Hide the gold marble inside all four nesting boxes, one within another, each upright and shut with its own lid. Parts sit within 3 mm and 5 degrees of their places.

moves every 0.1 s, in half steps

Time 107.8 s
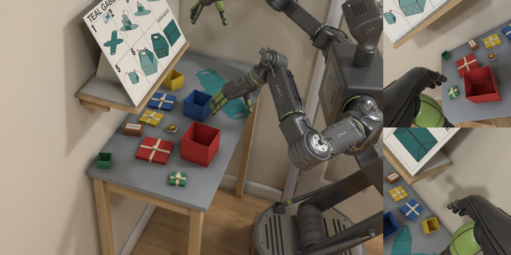C541 R533721660500600500400500507096t515488623i521606624m504606625r487607622l472604602e605715701 L548745557499600500600501493096t515512623i521394624m504394625r487393622l472396602e592723485

R502498500 L502498500
R503506494500498500500
R502522484500496500500
R502542470500494500500
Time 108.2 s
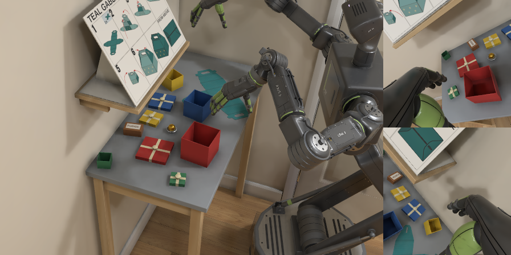C541 R533725657500600500400500504096t515488623i521606624m504606625r487607622l472604602e604717701 L548745557500600500600501493096t515512623i521394624m504394625r487393622l472396602e591722485

R504560456500490500500
R503572448500488500500 L502498498
R503578446500486500500
R503580446500486500500
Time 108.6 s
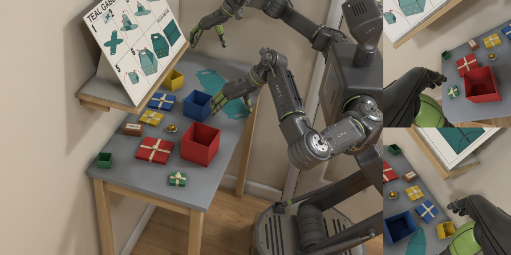C541 R533741646500600500400500495096t515488623i521606624m504606625r487607622l472604602e602724701 L548745557500600500600500493096t515512623i521394624m504394625r487393622l472396602e592723485

R503580446500486500500e488532496
R504578444500486500500e487528492
R504578444498486500500
R503580450500488500500
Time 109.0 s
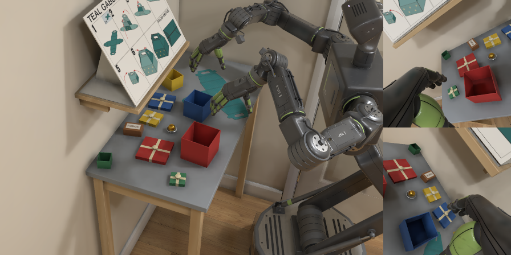C541 R533759634500600500401500485096t515488623i521606624m504606625r487607622l472604602e599731699 L548745557500600500600501493096t515512623i521394624m504394625r487393622l472396602e592723485

R501580460500490502500
R502570472
R504552488498498500500
R504530499
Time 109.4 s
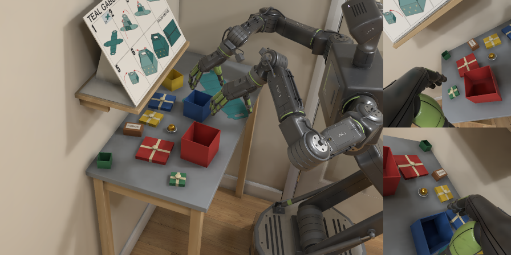C541 R533773629500600500402500481096t515488623i521606624m504606625r487607622l472604602e597739698 L548745557500600500600501493096t515512623i521394624m504394625r487393622l472396602e592723485

R502510500
hold
hold
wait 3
R504494501
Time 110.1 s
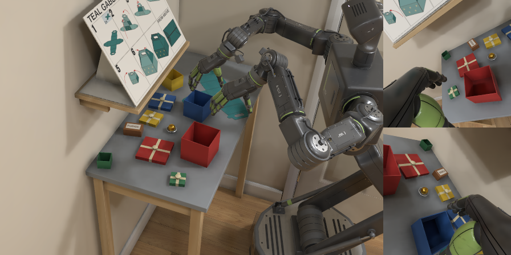C541 R533774629500600500402500481096t515488623i521606624m504606625r487607622l472604602e597740698 L548745557500600500600501493096t515512623i521394624m504394625r487393622l472396602e592723485

hold
hold
hold
B501502501
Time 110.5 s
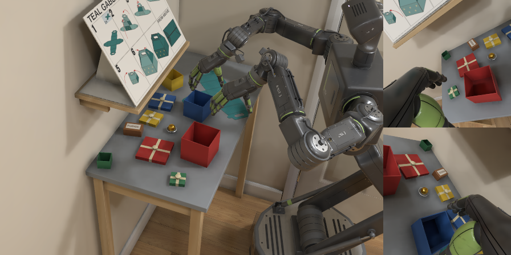C541 R533773629500600500402500481096t515488623i521606624m504606625r487607622l472604602e597739698 L548745557500600500600501493096t515512623i521394624m504394625r487393622l472396602e592723485

B504509502
B509518504
B513528506
B517536509
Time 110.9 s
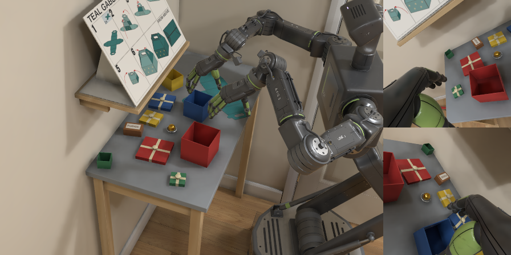C541 R529773622499600499402499480096t515488623i521606624m504606625r487607622l472604602e592739690 L545744550499600500600501494096t515512623i521394624m504394625r487393622l472396602e589723477

B520543510
R502498498 B523549511
B526554512
B527557514
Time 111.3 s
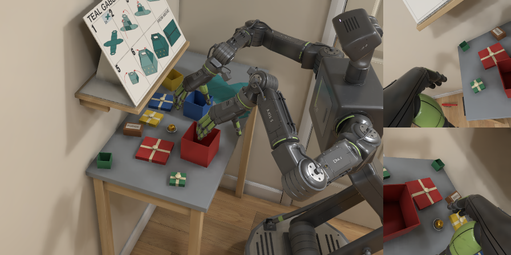C541 R516773596500600500403500477096t515488623i521606624m504606625r487607622l472604602e578739668 L535745525499600500600501498096t515512623i521394624m504394625r487393622l472396602e582723454

B528560514
B529562514
B528561514
B527559514
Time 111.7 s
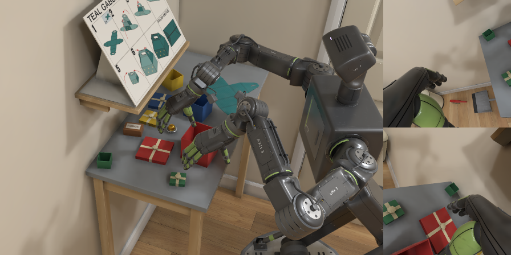C541 R502774564500600500404500473096t515488623i521606624m504606625r487607622l472604602e560739638 L523745493500600500600500502096t515512623i521394624m504394625r487393622l472396602e573723425

B526556513
R503496505 B525552512
B522545511
B518539510
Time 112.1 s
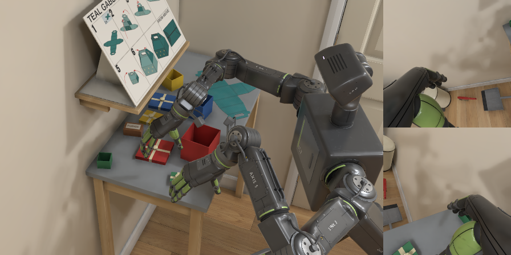C541 R491773535500600500405500469096t515488623i521606624m504606625r487607622l472604602e546739612 L515745465500600501600500506096t515512623i521394624m504394625r487393622l472396602e568723399

B515532508
B511523505
B507514503
B503506501
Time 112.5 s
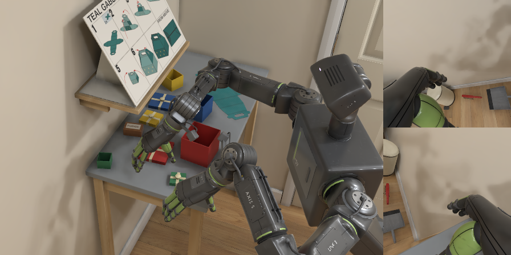C541 R486773521500600500406500467096t515488623i521606624m504606625r487607622l472604602e540739600 L511745452500600501600500508096t515512623i521394624m504394625r487393622l472396602e565722387

hold
hold
hold
hold
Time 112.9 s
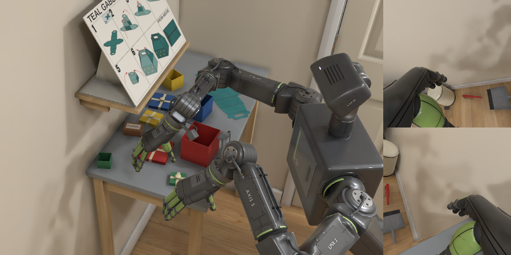C541 R486773522500600500405499467096t515488623i521606624m504606625r487607622l472604602e540739599 L512744453499600500600501507096t515512623i521394624m504394625r487393622l472396602e565723387

hold
hold
hold
hold
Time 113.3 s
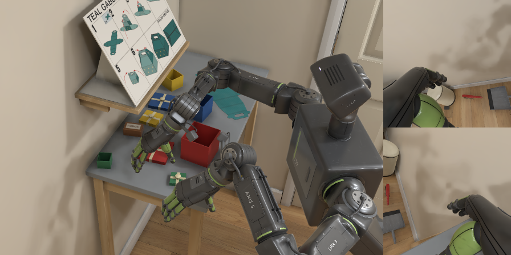C541 R486773522500600500406500467096t515488623i521606624m504606625r487607622l472604602e540739599 L511745452500600500600500508096t515512623i521394624m504394625r487393622l472396602e565723387

hold
Ri499500500m500493500r500499500 L502498500
Ri497500500m500467494r500480501l501492504
Ri495500500m501444473r501448487l503463506
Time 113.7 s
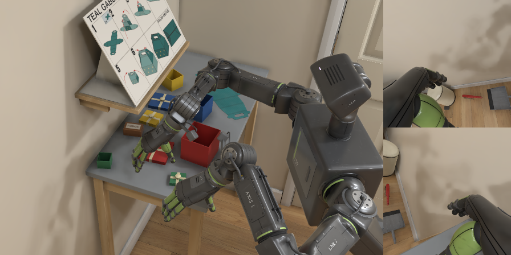C541 R486773522500600500406500467096t515488623i520606624m504595625r487602622l472603603e540739599 L511745452499600500600501507096t515512623i521394624m504394625r487393622l472396602e565723387

Ri495500500m502449457r502437457l507439486
Rm501472460r502457447l506446460
R502498500r502485460l505473455
Rm501498492r501499486l501496473
